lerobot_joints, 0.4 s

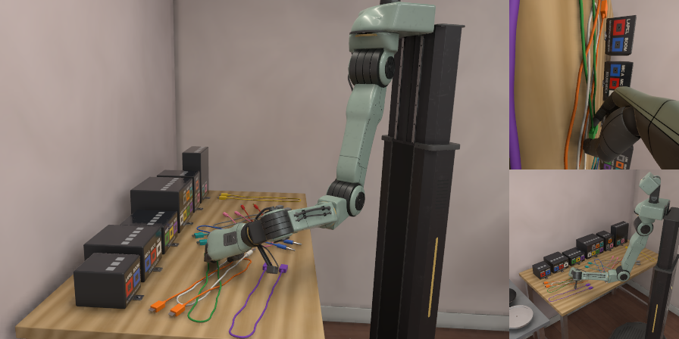R joints -31 11 85 -61 -91 18, 567 46 17, -14 -78 -61, 98 -18 0, 16, tips 19 31 149, 20 80 150, 8 52 90, -13 49 80. Torso joints 648. Base. Camera 862 1182 525, -32 -93 -20, -95 32 1
{"j1.pos": -30.7, "j2.pos": 11.4, "j3.pos": 85.0, "j4.pos": -60.8, "j5.pos": -90.8, "j6.pos": 18.2, "grip.pos": 14, "thumb_x.pos": 18.7, "thumb_y.pos": 31.3, "thumb_z.pos": 148.7, "index_x.pos": 20.2, "index_y.pos": 80.3, "index_z.pos": 149.8, "middle_x.pos": 8.0, "middle_y.pos": 52.5, "middle_z.pos": 89.9, "ring_x.pos": -13.3, "ring_y.pos": 48.5, "ring_z.pos": 79.7, "t1.pos": 647.7, "forward.pos": 0.0, "left.pos": 0.0, "turn_left.pos": 0.0}

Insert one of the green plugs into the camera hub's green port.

{"j1.pos": -29.7, "j2.pos": 12.6, "j3.pos": 83.2, "j4.pos": -60.7, "j5.pos": -89.5, "j6.pos": 18.3, "grip.pos": 14, "thumb_x.pos": 19.4, "thumb_y.pos": 31.5, "thumb_z.pos": 148.7, "index_x.pos": 19.8, "index_y.pos": 81.1, "index_z.pos": 150.1, "middle_x.pos": 7.8, "middle_y.pos": 51.8, "middle_z.pos": 89.9, "ring_x.pos": -13.2, "ring_y.pos": 48.5, "ring_z.pos": 79.8, "t1.pos": 647.6, "forward.pos": 0.0, "left.pos": 0.0, "turn_left.pos": 0.0}
